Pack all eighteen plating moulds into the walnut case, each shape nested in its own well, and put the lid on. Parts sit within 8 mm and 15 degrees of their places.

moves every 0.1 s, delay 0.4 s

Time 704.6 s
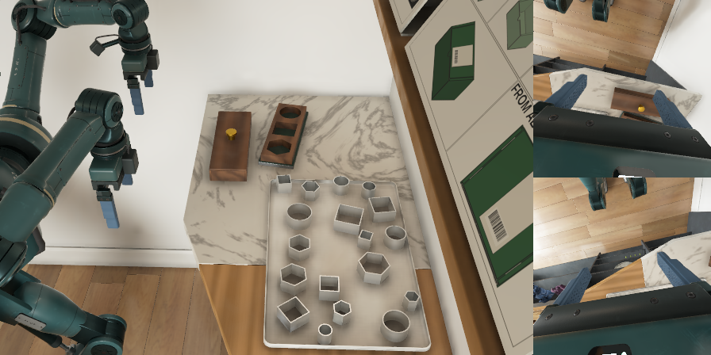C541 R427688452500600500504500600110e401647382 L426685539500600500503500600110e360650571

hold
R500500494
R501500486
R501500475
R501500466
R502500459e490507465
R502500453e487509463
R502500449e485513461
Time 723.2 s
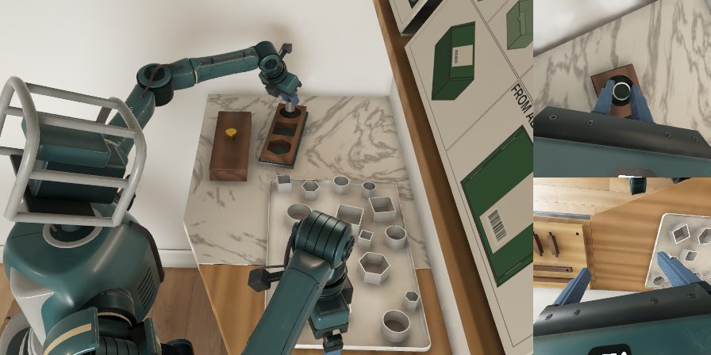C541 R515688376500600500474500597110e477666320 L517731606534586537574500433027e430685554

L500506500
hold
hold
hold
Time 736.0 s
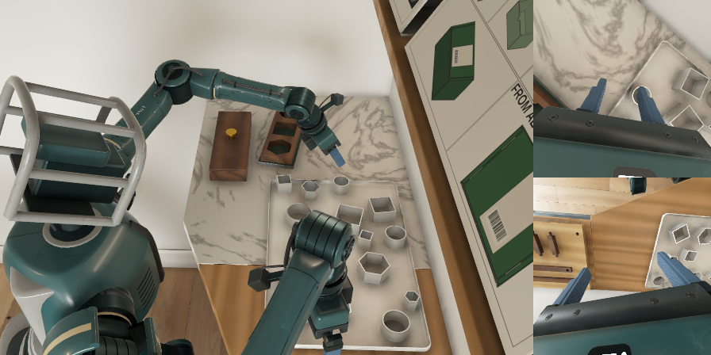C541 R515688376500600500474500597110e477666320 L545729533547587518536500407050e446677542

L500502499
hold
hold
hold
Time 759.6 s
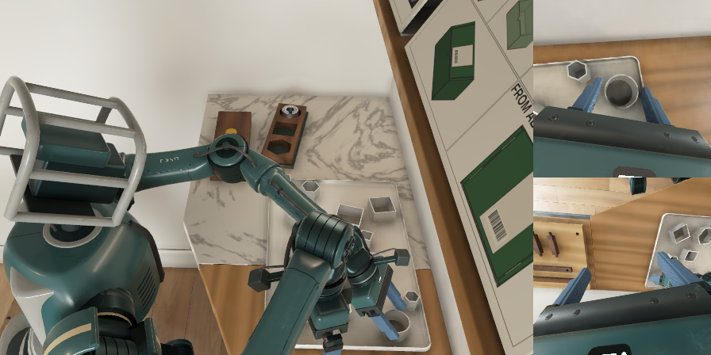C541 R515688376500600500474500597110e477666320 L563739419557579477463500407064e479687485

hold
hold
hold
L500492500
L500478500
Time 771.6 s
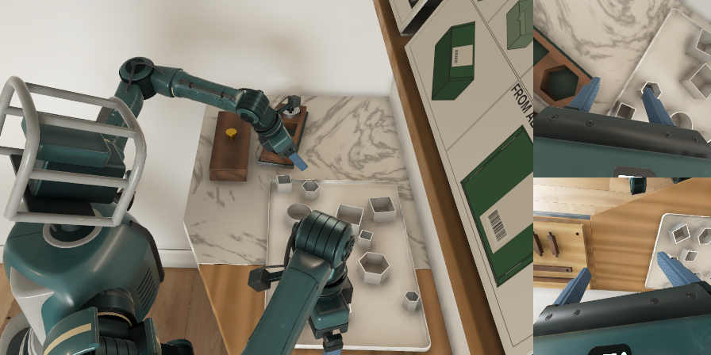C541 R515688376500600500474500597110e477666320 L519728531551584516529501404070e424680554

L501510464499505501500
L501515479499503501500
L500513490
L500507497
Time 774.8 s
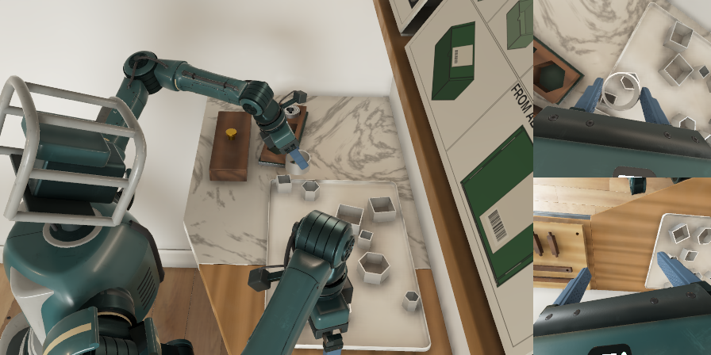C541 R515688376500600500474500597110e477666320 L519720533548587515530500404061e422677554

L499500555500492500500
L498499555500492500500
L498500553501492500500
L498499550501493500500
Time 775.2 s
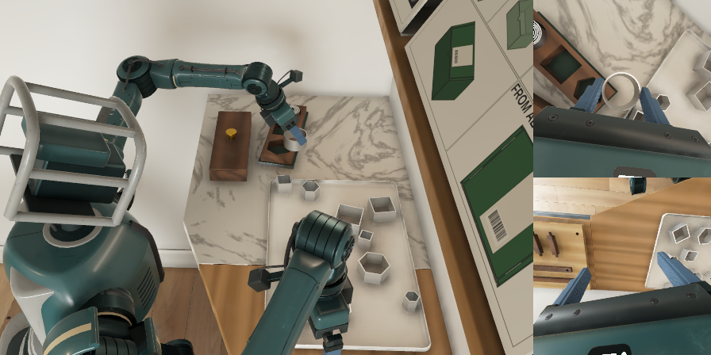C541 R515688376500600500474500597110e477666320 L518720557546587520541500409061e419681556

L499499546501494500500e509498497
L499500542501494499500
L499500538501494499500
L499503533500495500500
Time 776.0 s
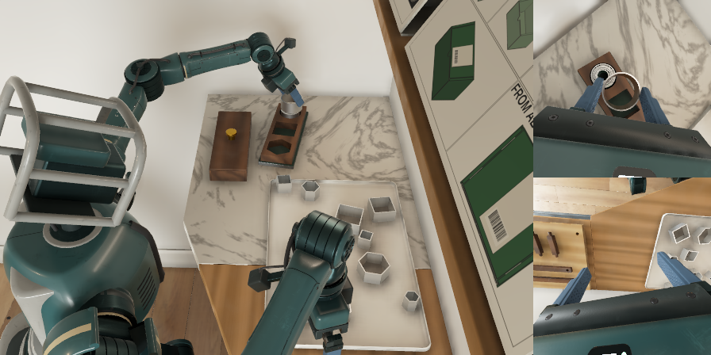C541 R515688376500600500474500597110e477666320 L517720598541587529558500418061e426683555

L500511503
L500508501
L500504500
hold
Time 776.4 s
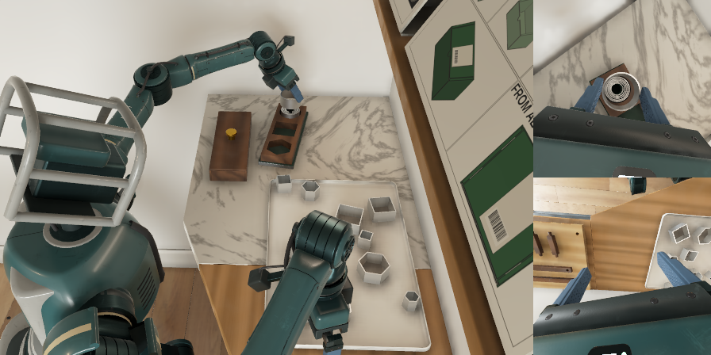C541 R515688376500600500474500597110e477666320 L517725606540587531561500421061e429686554

hold
hold
hold
L500500500
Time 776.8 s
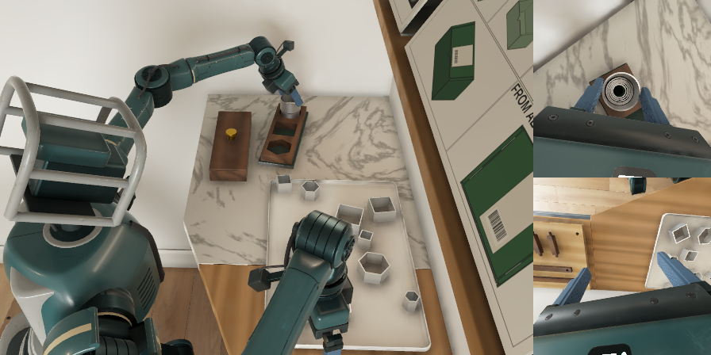C541 R515688376500600500474500597110e477666320 L517728606540587531561500421061e429686555

L500502500
L500503500
L500503500
L500503500
L500503500
L500503500
L500503500
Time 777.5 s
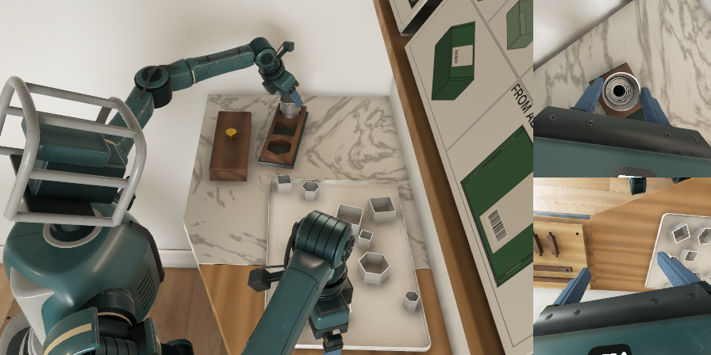C541 R515688376500600500474500597110e477666320 L517729606540587531561500421061e428687555

L500505500
L500500500
hold
hold
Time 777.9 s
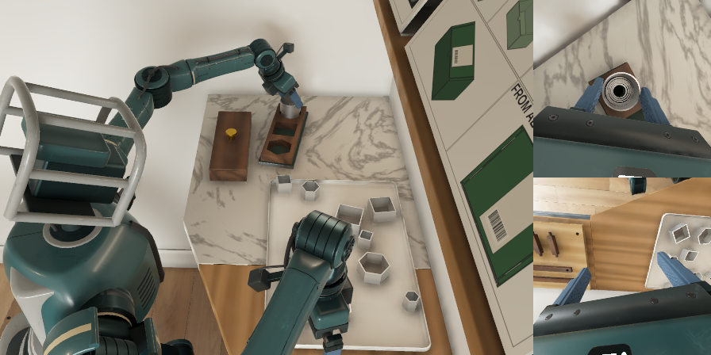C541 R514688376500600500474500597110e477666320 L517730606540586531561500421061e428687555

hold
hold
hold
hold
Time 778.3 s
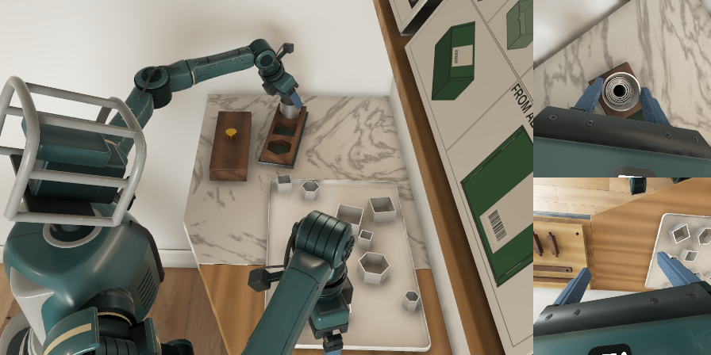C541 R515688376500600500474500597110e477666320 L517730606540587531561500421061e428687555

L500499500
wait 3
L500501499
L500502499
L500502500
L500502501
L500502500
L500503500
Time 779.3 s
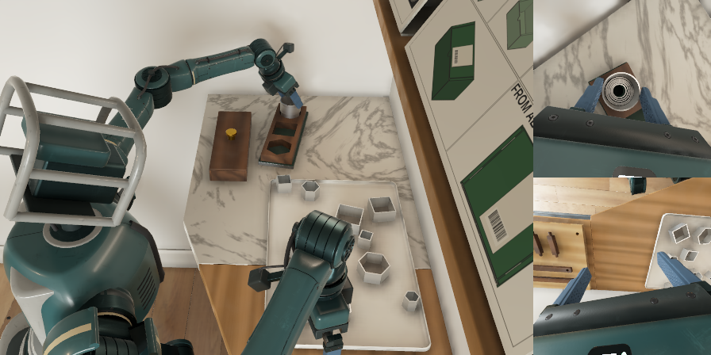C541 R515688376500600500474500597110e477666320 L517730606540587531561500421061e428687555

L500503500
L500503500
L500502500
L500502500
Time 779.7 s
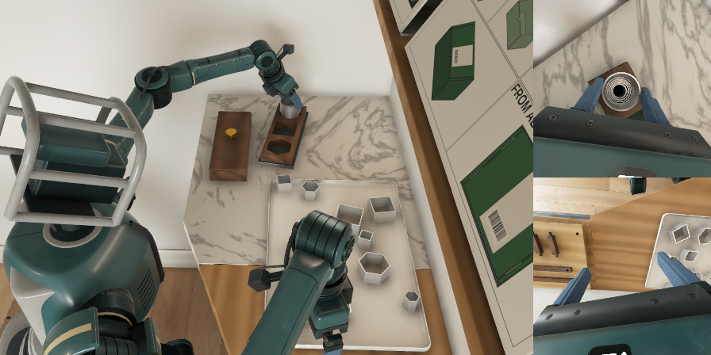C541 R515688376500600500474500597110e477666320 L517731606540587531561500421061e428688555

L500503500
L500503500
L500503500
L500503500
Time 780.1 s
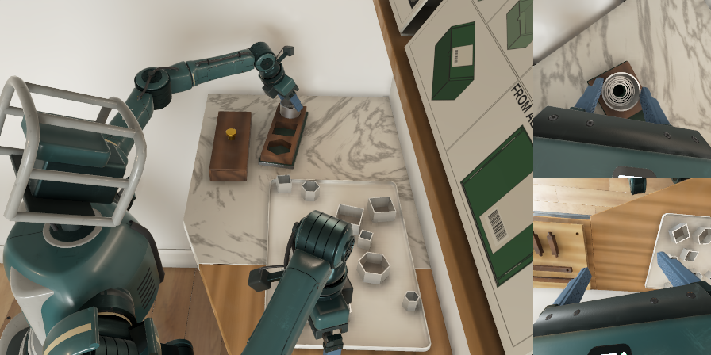C541 R515688376500600500474500597110e477666320 L517732606540587531561500421061e428688555

L500504500
L500505500
L500506500
L500506500
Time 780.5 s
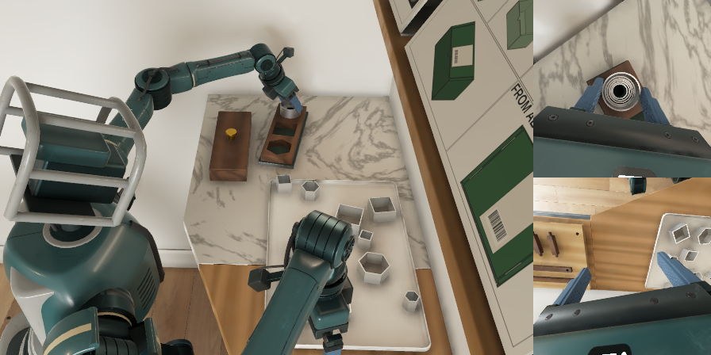C541 R515688376500600500474500597110e477666320 L517733606540587531561500421061e428689555

L500506500
L500505500
L500505500
hold
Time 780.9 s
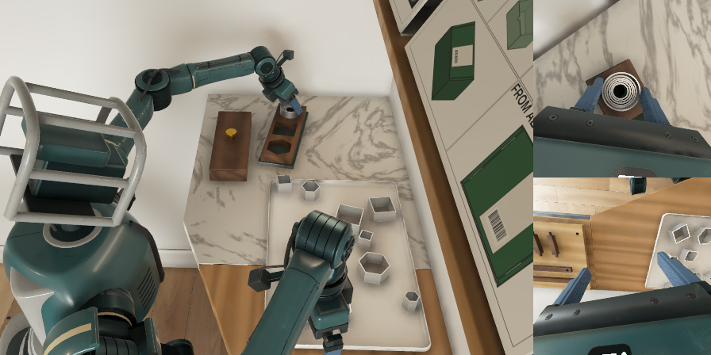C541 R515688376500600500474500597110e477666320 L517736606540587531561500421061e428690556

hold
L500500500
hold
hold
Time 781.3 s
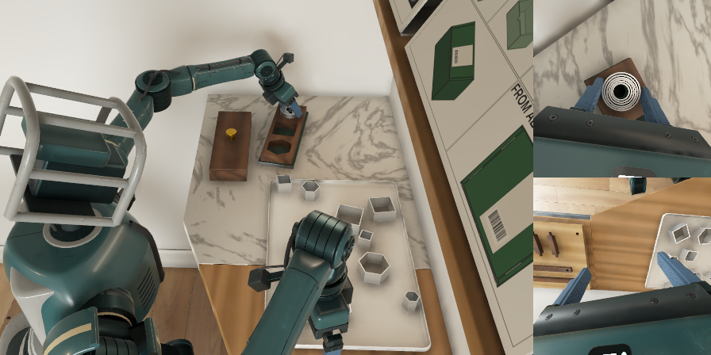C541 R515688376500600500474500597110e477666320 L517738606540586531561500421061e428690556

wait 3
L500500500500500500510
L500500500500500500507
hold
hold
L500494500
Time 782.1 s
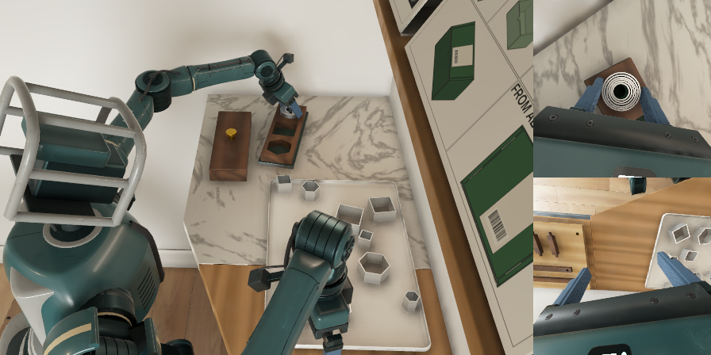C541 R515688376500600500474500597110e477666320 L517738606540587531561500421061e428690556

L500483500
L504477490500501499470
L510479472500503499500
L515487457500505499500
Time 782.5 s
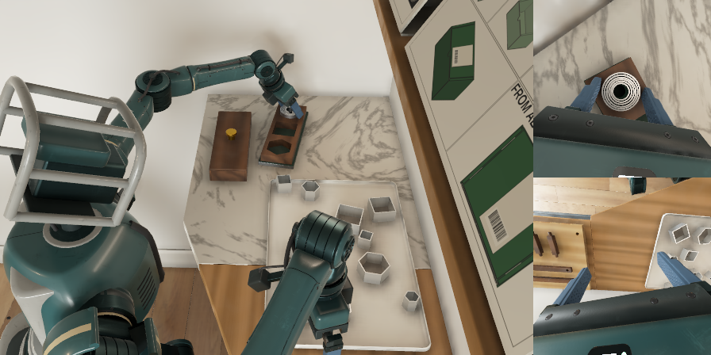C541 R515688376500600500474500597110e477666320 L517737606539587531561500421068e428690556

L517494450500506499500e496491499
L517500448500506499500
L518501447500506499500
L519500447500506499500
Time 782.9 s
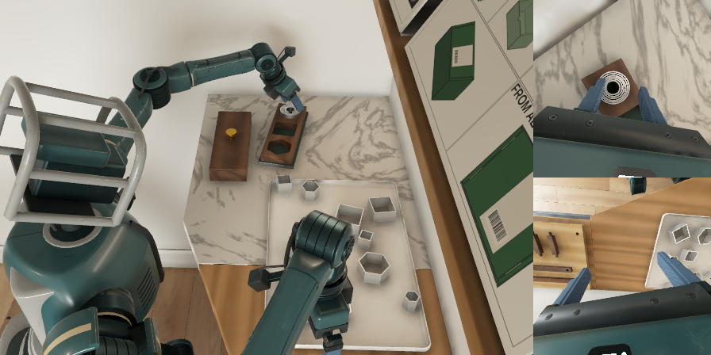C541 R515688376500600500474500597110e477666320 L520729598541586530559500419045e426687556

L519500447500506499500
L518500447500506499500e514493493
L518500447500507499500e517490491
L519500447500507499500
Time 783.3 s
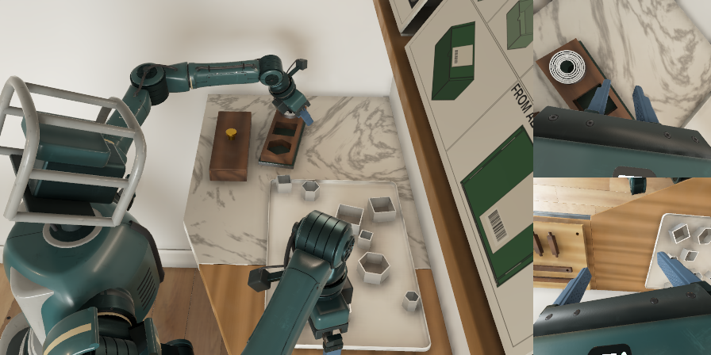C541 R515688376500600500474500597110e477666320 L527728575545585526551499414038e428685554

L519500448500506499500
L518500447500506499500
L518500447500507499500
L518500447500507499500e523492483
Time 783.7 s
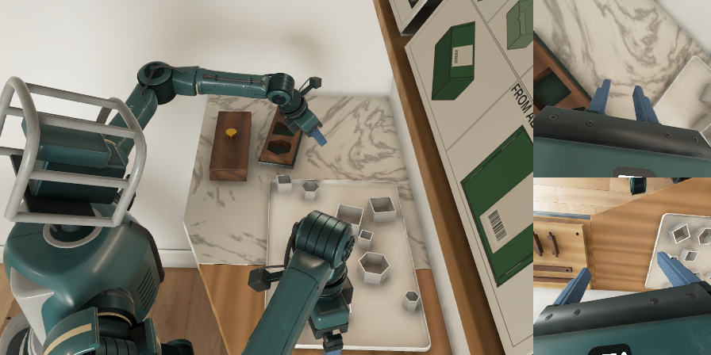C541 R515688376500600500474500597110e477666320 L535728552549584522543499410038e435681551

L518500447500506499500e525491480
L518500447500506499500e526494478
L519500447500506499500e526497477
L519500447500506499500e525497475
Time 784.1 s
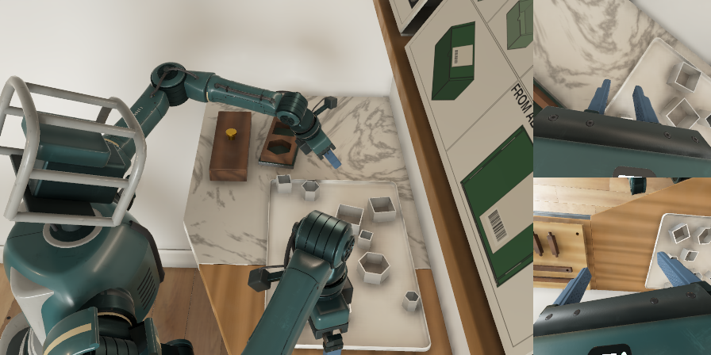C541 R515688376500600500474500597110e477666320 L543728529553583518534499406038e445679544

L518500447500507498500e525497473
L518499447500507498500
L519499447501506499500
L519500448501506499500
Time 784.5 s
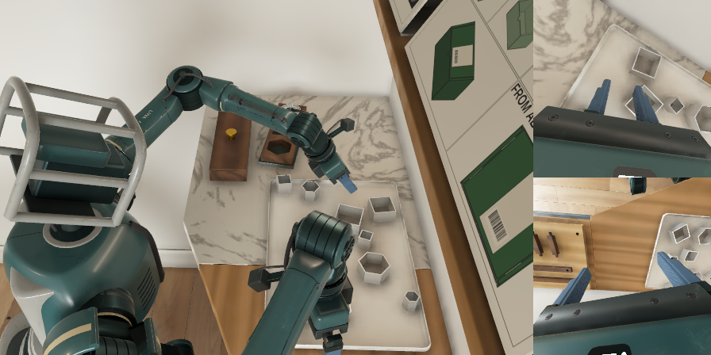C541 R515688376500600500474500597110e477666320 L551728506555582513525499403038e456677534

L518500447500506498500
L518500447500506498500e520503462
L518500447500507498500e518503460
L519499447500507498500e517506457
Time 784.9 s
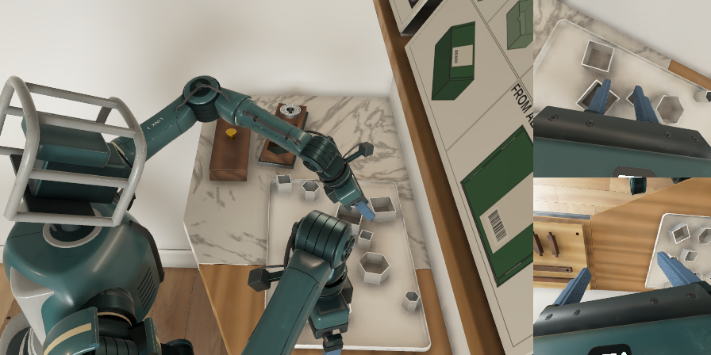C541 R515688376500600500474500597110e477666320 L558728483557581509516499401038e467677519

L519499447500506498500e516510453
L517502450500506499500e512511453
L515505455501505499500e508514455
L512509467500504498500
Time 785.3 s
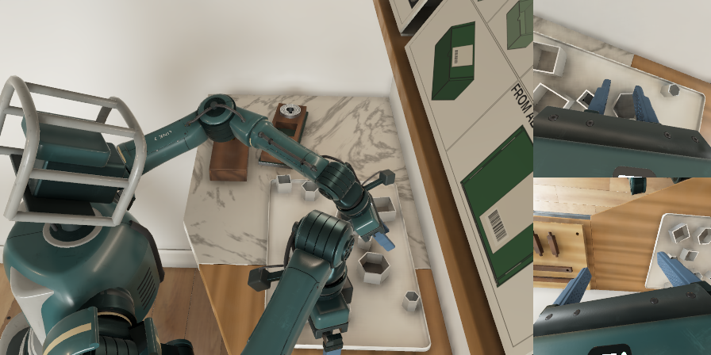C541 R515688376500600500474500597110e477666320 L566728459560580503506499400038e475680502

L508514480
L504513492500501499500
L501507497
hold
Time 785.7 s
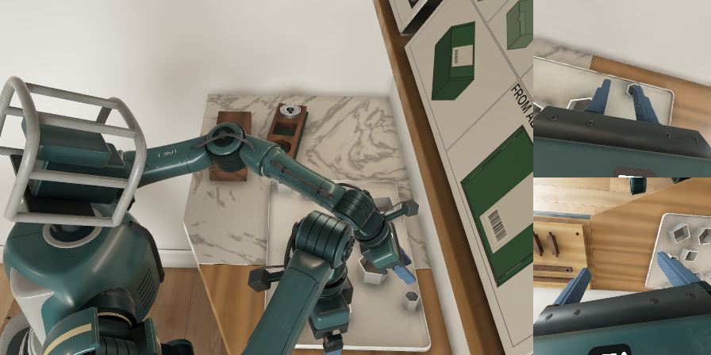C541 R515688376500600500474500597110e477666320 L572729438561579499498500400038e479686483

hold
hold
L500507501
L500514501
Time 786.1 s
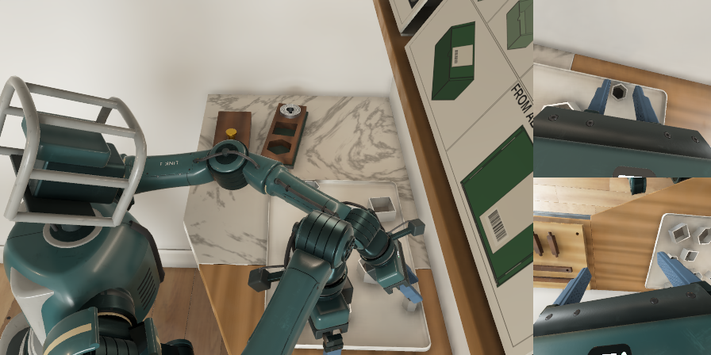C541 R515688376500600500474500597110e477666320 L574734435562579498497500400038e479688480

L501515501
L501511501
L500506500
hold
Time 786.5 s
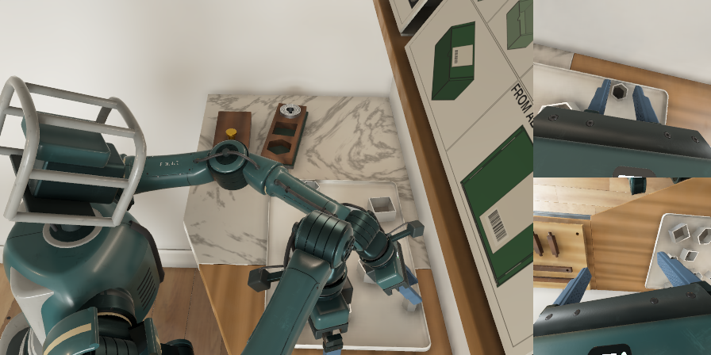C541 R515688376500600500474500597110e477666320 L574737435562579498497500400038e479689481

hold
L500500500501500501480
hold
L500500499500500500500
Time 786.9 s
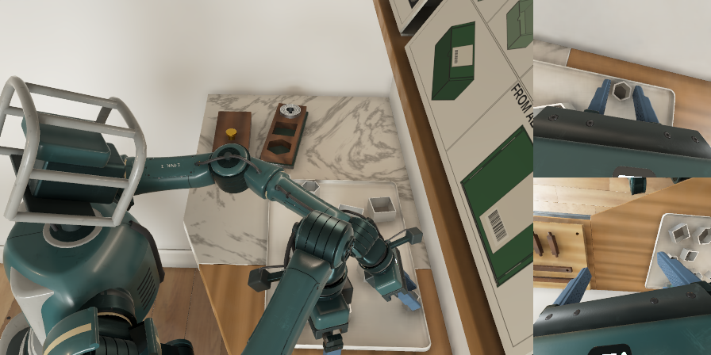C541 R515688376500600500474500597110e477666320 L574740435562579498497500400038e480691481

hold
L500497500
L500484500
L499469501
L497457507e495475504
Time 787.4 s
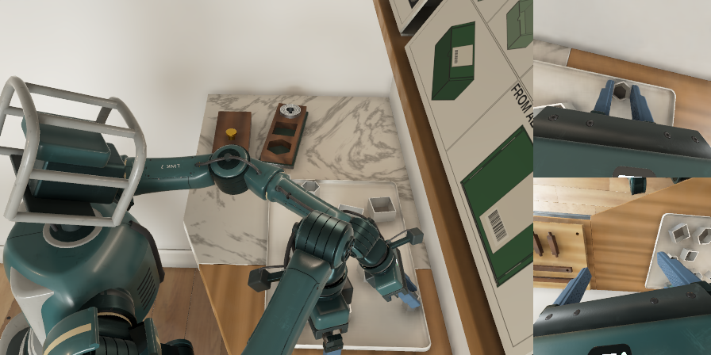C541 R515688376500600500474500597110e477666320 L574740435561579498497500400027e480691480

L493455514500499500500
L485468529500498500500
L477486543500497501500
L473497551500496501500
